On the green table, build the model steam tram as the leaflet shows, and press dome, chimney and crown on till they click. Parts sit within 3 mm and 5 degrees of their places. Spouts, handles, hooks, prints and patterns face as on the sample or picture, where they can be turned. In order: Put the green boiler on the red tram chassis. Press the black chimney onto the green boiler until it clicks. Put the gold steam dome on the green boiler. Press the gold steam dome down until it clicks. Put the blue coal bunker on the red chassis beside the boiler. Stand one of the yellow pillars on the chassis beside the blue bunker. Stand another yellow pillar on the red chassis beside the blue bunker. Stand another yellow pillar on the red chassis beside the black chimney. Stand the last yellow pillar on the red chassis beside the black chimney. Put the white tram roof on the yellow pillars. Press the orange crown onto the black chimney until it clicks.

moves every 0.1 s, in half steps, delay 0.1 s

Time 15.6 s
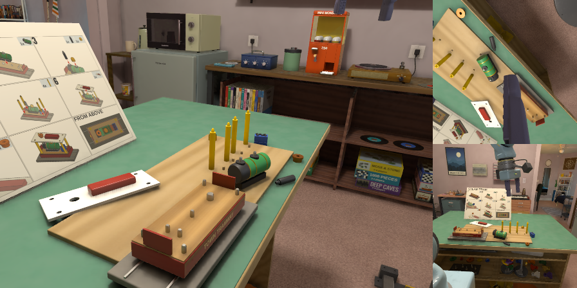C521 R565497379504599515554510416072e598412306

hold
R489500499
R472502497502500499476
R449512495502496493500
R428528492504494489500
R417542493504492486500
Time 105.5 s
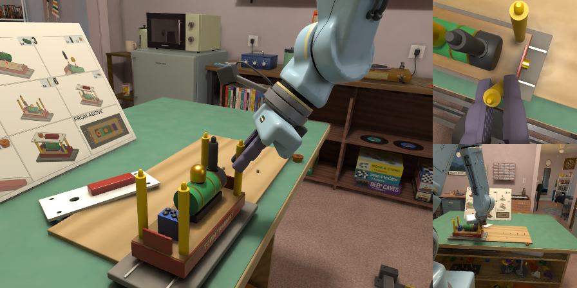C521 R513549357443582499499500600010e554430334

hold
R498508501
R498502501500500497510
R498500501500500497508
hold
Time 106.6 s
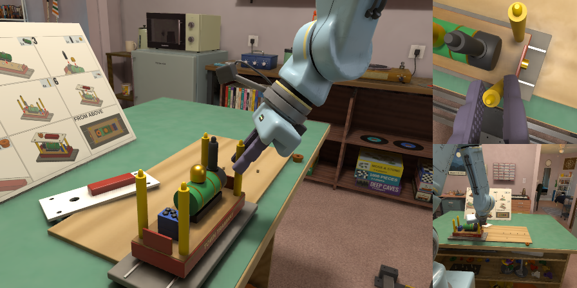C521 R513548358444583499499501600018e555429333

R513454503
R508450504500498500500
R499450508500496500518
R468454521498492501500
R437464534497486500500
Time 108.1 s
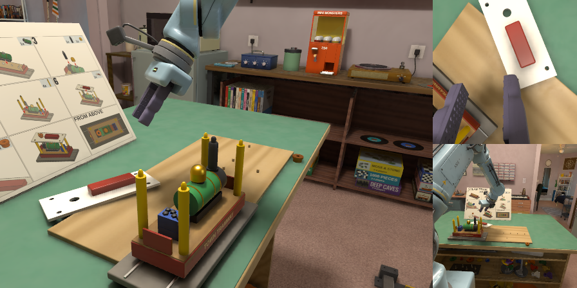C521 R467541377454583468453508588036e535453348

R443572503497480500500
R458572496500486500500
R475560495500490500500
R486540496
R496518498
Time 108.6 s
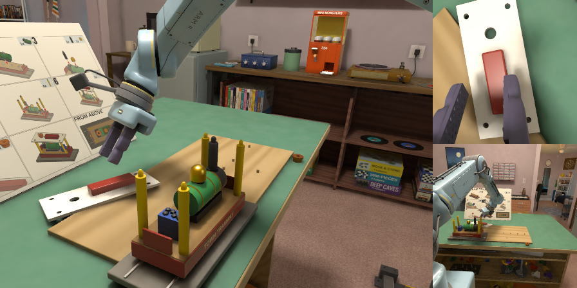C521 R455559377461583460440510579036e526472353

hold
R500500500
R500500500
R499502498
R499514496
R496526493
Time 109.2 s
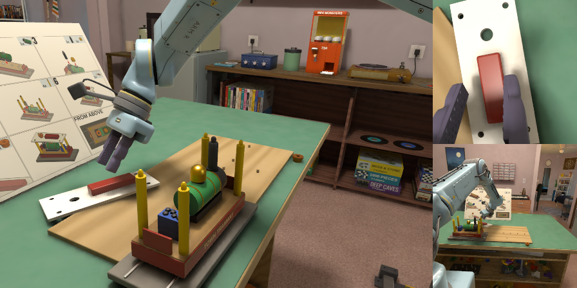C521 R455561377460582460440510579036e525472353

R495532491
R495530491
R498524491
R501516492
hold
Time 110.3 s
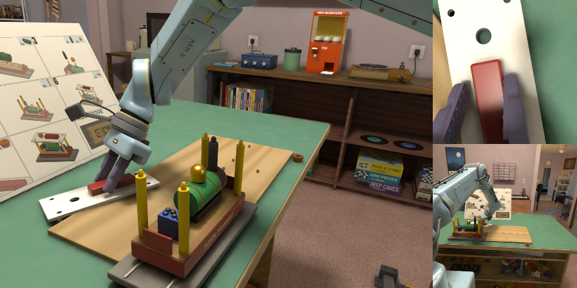C521 R454569374460582460440510579030e523476353

hold
hold
hold
hold
R500482500
R500460500
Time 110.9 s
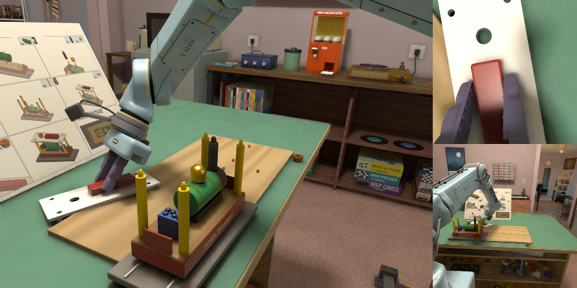C521 R454569374460582460440510579027e524475353

R503430497503498500500
R506414495507492502500
R509416492516476507500
R511434494529460510500
R511450494533454509500
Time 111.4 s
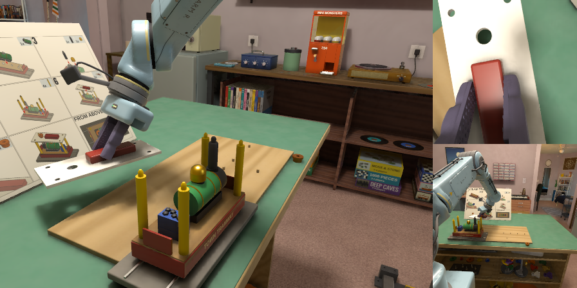C521 R456550373462585463430500572027e528461348

R511460494532452507500
R512466495531450506500
R512466493531450506500
R514464491529450504500
R515466490530448501500
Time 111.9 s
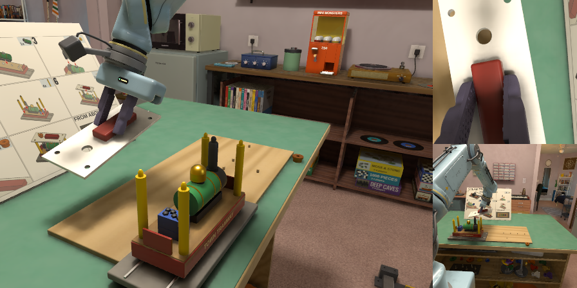C521 R459541372470591472408480534027e531454343

R516468492528448500500
R517468489527448501500
R518468488527448498500
R520468486526448497500
R521470485525448495500
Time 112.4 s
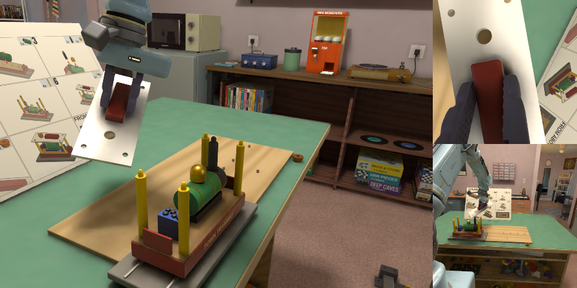C521 R463532369480597485404478481027e535446337

R523472487525446492500
R523472484524446491500
R523474484522448489500
R526476484522448489500
R526478481521446488500
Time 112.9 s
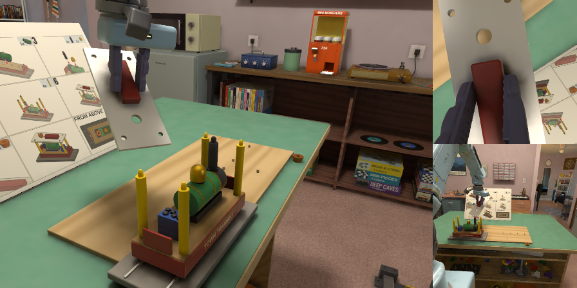C521 R469524365491600499426493433027e539439330

R526480481520446486500
R526482481519446485500
R527484480516446482500
R527484480516448482500
R527488480515448480500
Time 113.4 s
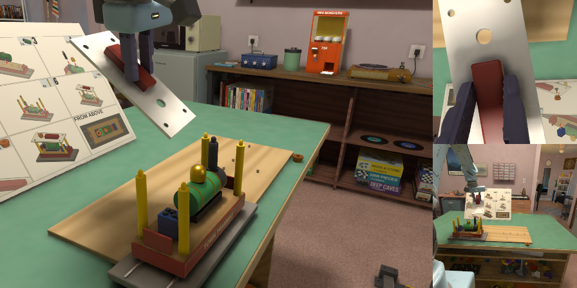C521 R476519360501599515470515406027e543433323

R527490480513446479500
R527492480511446475500
R527492480510448474500
R527496480511448473500
R527498480510450471500
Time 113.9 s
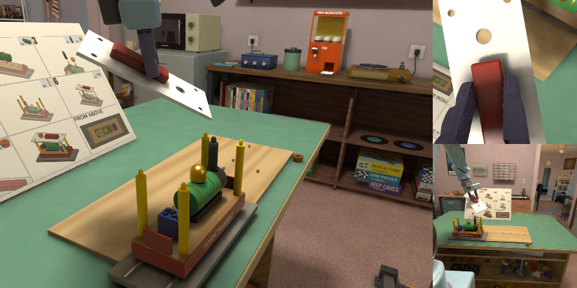C521 R484517355511595529523526406027e547429318

R526498481509452470500
R526500481507452468500
R526504481509452467500
R527508480508454465500
R532514476506454464500
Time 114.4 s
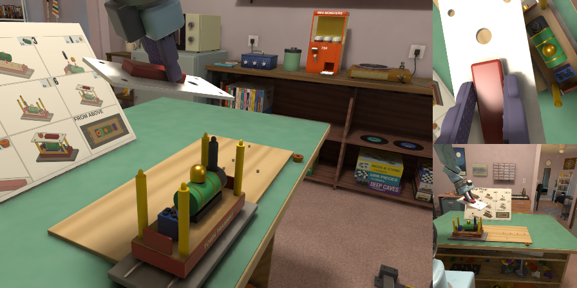C521 R491517350521587544569518430027e548428313

R535524471505458465500
R539546468502474475500
R534566469503490487500
R522562479
R508542491500500500500
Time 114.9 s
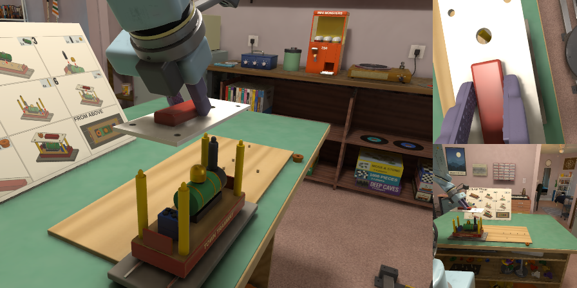C521 R501529341528579554589499455027e543430308

R503522500
hold
R500498500
Re502500509
hold
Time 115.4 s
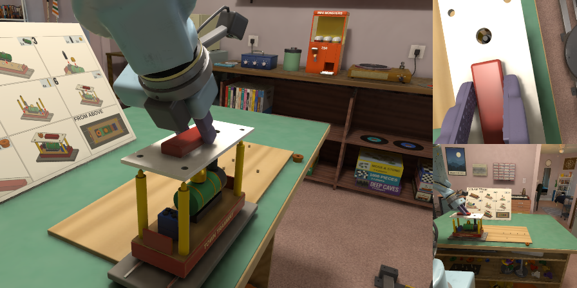C521 R502533341528579554589499455027e542431308

hold
R499500498
R498502501
R498504501499498498500
R500504500
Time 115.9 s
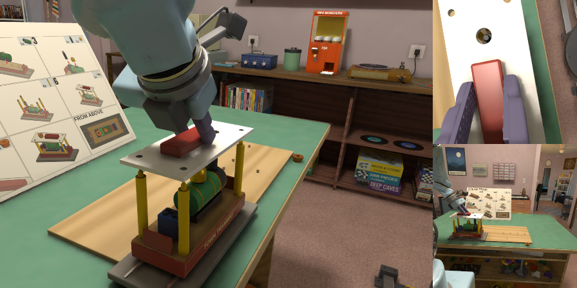C521 R502533341528579554589499455027e542432310

R500506500500500500500
R500508500
R500512500
R502514499
R500516500
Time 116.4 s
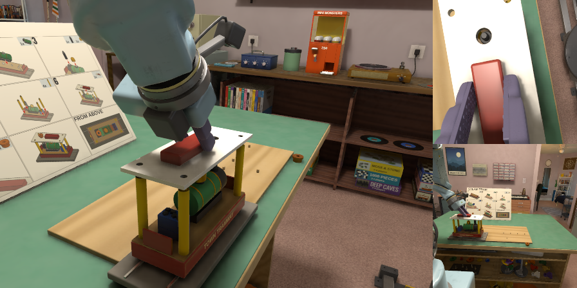C521 R502536341528579554589499455027e540433310

R499516498
hold
R502506499
hold
R500506500
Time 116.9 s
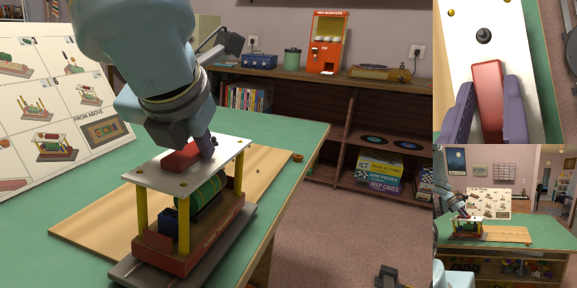C521 R502537341528579554589499455027e539434310

R500506500500500500510
R502504499500500500507
R502498499
hold
hold
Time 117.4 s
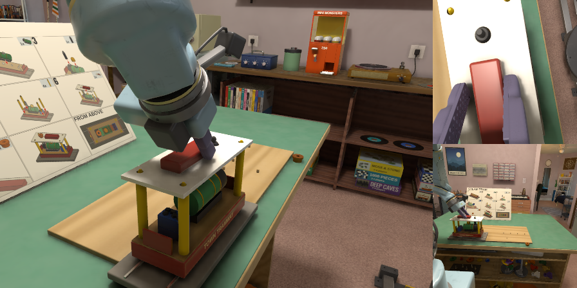C521 R502538341528579554589499455034e539434310

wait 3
R502484496
R507468496
R526460515497494503500
R544464541494488502500
R557474559492476499500
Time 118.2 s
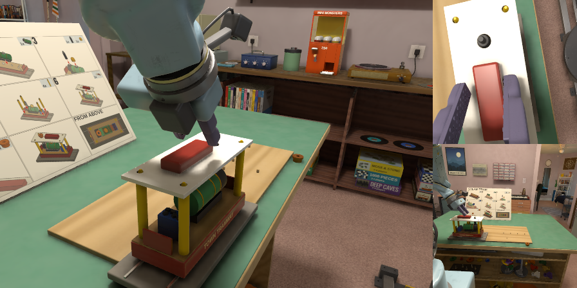C521 R505531343526580554591499458034e548427311

R556486565487464497500
R557494569486458499500
R556498571486456499500
R557500572489456499500
R558504577490456500500
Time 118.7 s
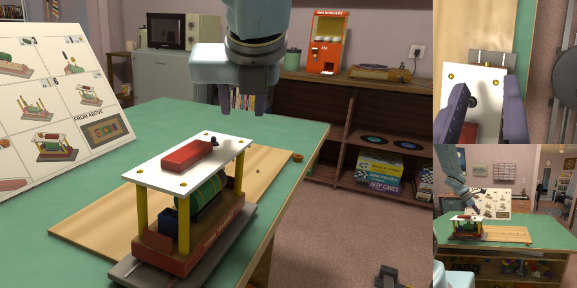C521 R521528361509586549600495492034e565420317

R561508580490456500500
R560512582491454502500
R560514585495456504500
R557516582497458505500
R551518574498460504500
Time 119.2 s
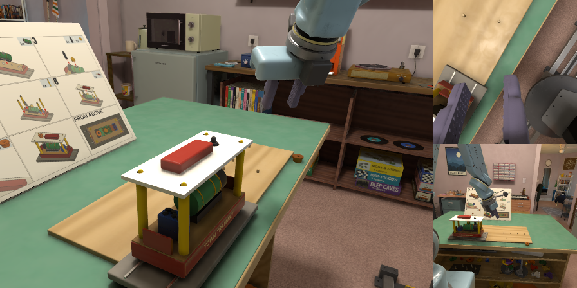C521 R536531380490590543595497530034e575419325

R543518565501464504500
R539522563502466506500
R542528569505464509500
R544534575508458509500
R537538570510456510500
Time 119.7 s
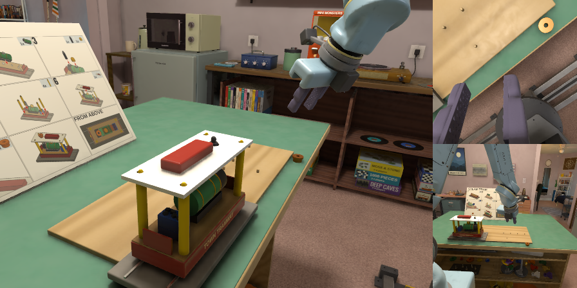C521 R548537399470589536579502561034e582423341

R534542566510456510500
R527548561512458511500
R519558554510460512500
R510572549509466511500
R501576538505474509500
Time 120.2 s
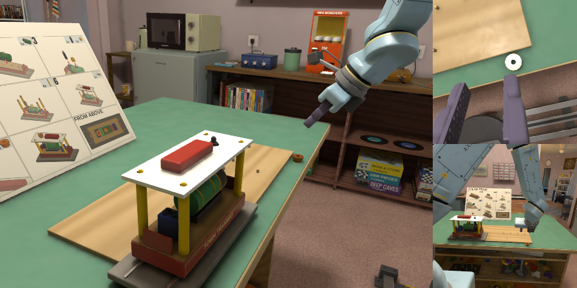C521 R556550416449581528549501587034e586436364

R493562524502486506500
R493540511500494503500
R495518504
hold
hold
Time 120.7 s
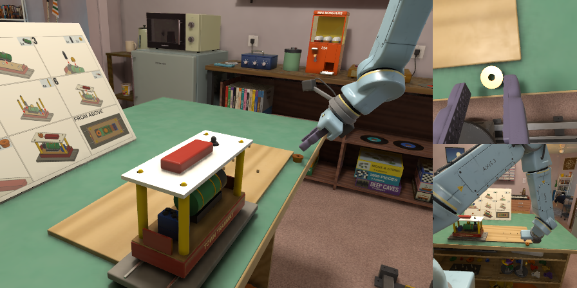C521 R556564422442578522537501593034e586449377

R496512501
R491526502
R488532502
R490528500
R493522498
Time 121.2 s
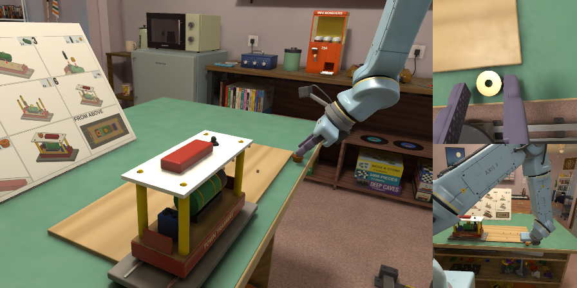C521 R554569422442578522537501593034e584454380

R493516495
R496508495
hold
hold
R500500500500502500482
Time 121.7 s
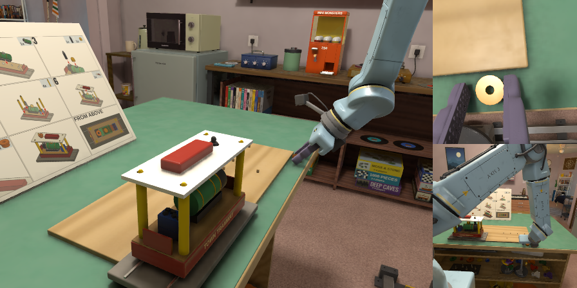C521 R553572422442578522537501593034e584455381

hold
hold
hold
hold
hold
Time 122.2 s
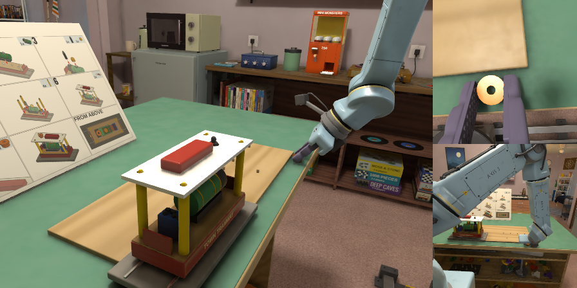C521 R553572422442578523537501593024e583455381

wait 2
R500482500500498500500
R497462497
R489440483500492500500
R476428471500482500500
R463426455500472500500
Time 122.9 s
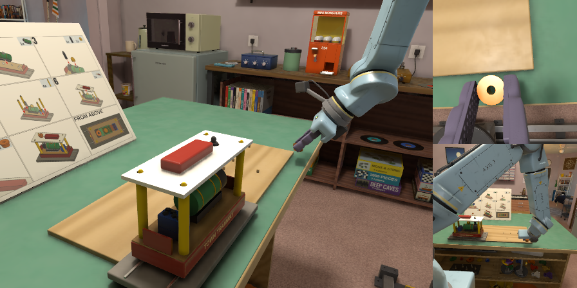C521 R551562419441578520533501594024e584450377

R456434443500466500500
R451446434500464500500
R448454431500464500500
R446460431500464500500
R444462429499464498500
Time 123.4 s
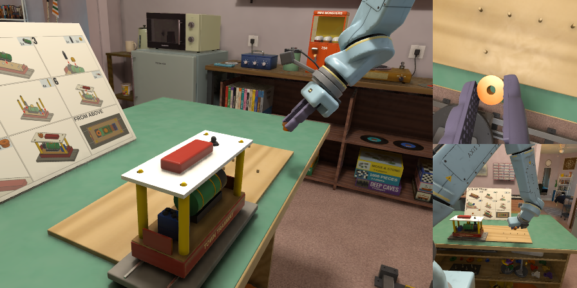C521 R538546403438578501502501600024e581437363

R445466427499464498500
R445470427500464500500
R443472425498462501500
R443474425498462501500
R445478424500464500500
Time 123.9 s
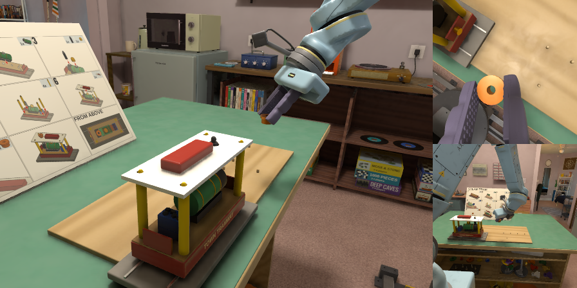C521 R523538383441578479468501595024e575431353

R445480424500464500500
R442482423500464500500
R442484423500466500500
R443486425498472501500
R448492431498480501500
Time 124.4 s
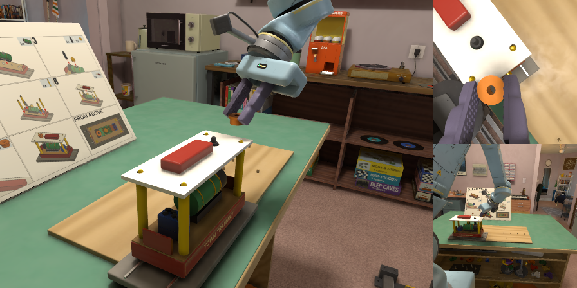C521 R506533361452578460437501578024e566429344

R462504451
R478514474500498500500
R492510491
R499504498
hold
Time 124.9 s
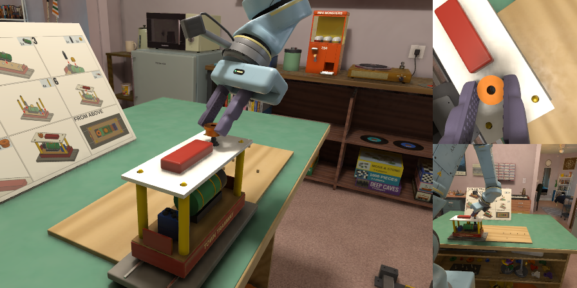C521 R501534354454578458434501575024e562430342

hold
R501502502
R501504502
hold
hold
hold
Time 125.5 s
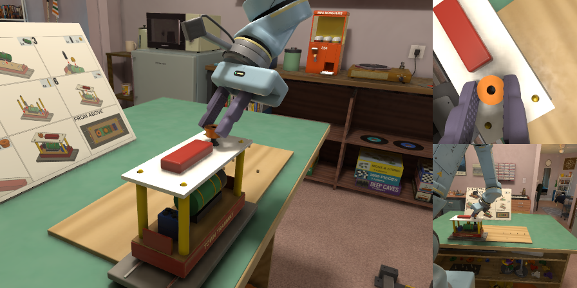C521 R501535354454578458434501575024e562430343

R500500500500498500500
R500502500
R500506500
R500508500
R500508500
R502508499
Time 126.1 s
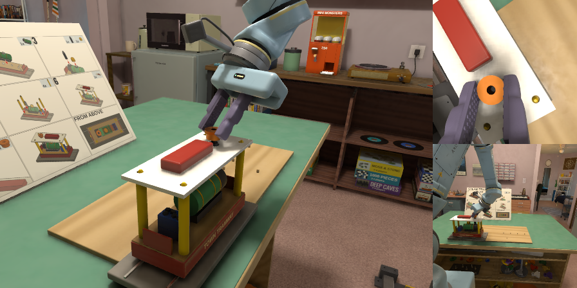C521 R501536354454578458434501575024e562431344

R502506499
R500502500
hold
hold
R500506500
R500510500
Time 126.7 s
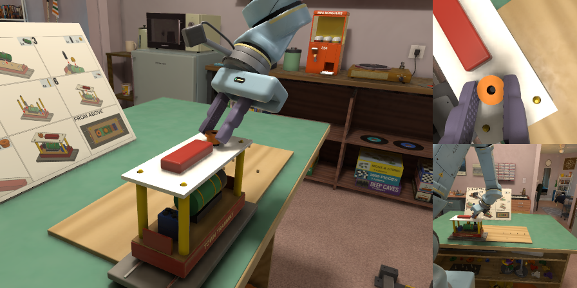C521 R501537354454578457434502575024e561431344

R500514500
R500518500
R500522500
R499526498
hold
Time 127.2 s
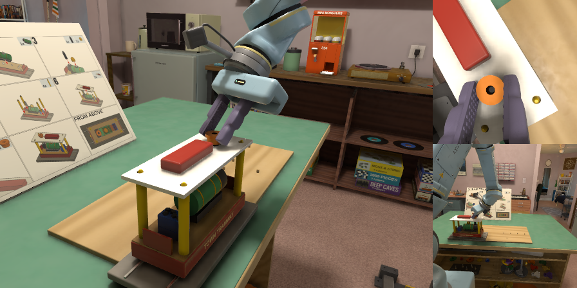C521 R501538354454577457433502575025e561432346

hold
hold
R499512498
R499504498
R499498498
R499492498
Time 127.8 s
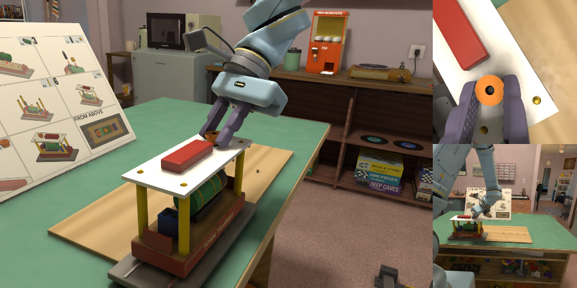C521 R501538354454578457434502575024e561432345

hold
R500496500500500500490
hold
hold
hold
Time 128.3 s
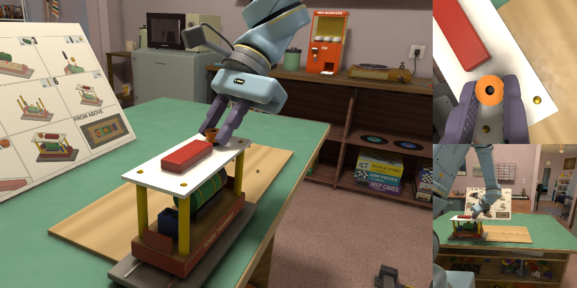C521 R501537354454578458434501575024e561431344

hold
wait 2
R500504500
R500508500500500500510
R498506501500500500509
R498500501
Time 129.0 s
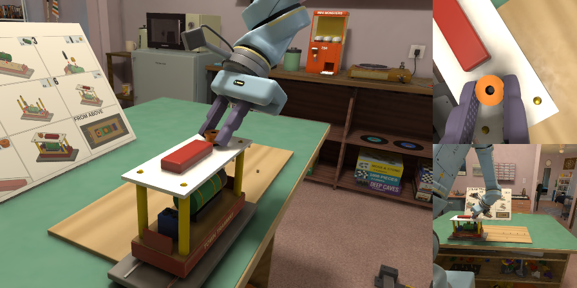C521 R501538354454578458433501575024e561432345

hold
hold
hold
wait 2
R501488504
R502476509
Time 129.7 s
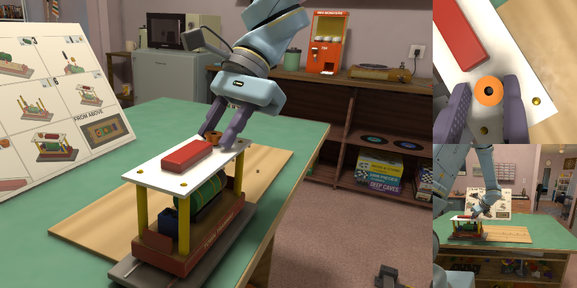C521 R501537354454578458434501575033e561431344

R507462512502500499500
R512450511503500497500
R521438501505500496500
R531430490506500492500
R539438478508500491500
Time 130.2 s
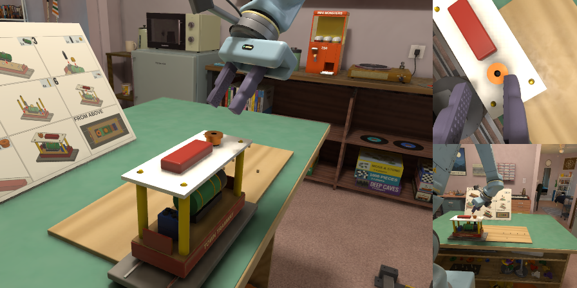C521 R506523355457581460434501575033e569424335

R538454471506500492500
R530476473
R520494481502500499500
R510502490
hold
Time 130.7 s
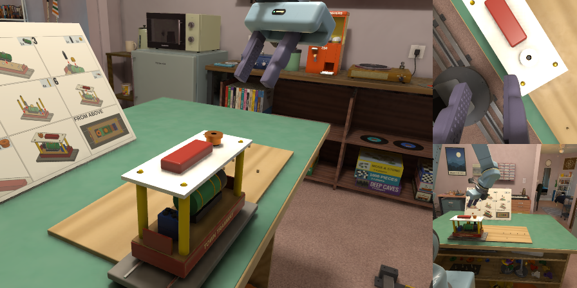C521 R512517350460584463434501575033e575419326

hold
hold
hold
hold
hold
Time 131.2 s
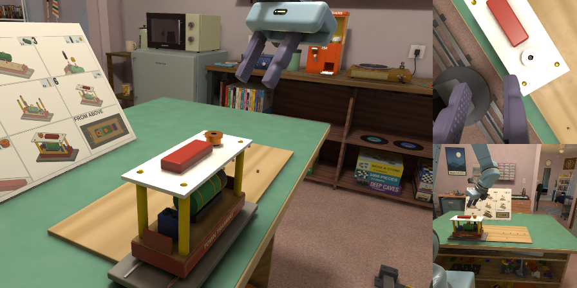C521 R512517349460584463434501575033e576418326

hold
hold
hold
hold
hold
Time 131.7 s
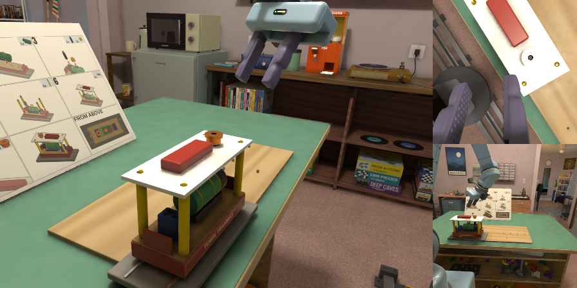C521 R512517349460584463434501575033e576418326

done
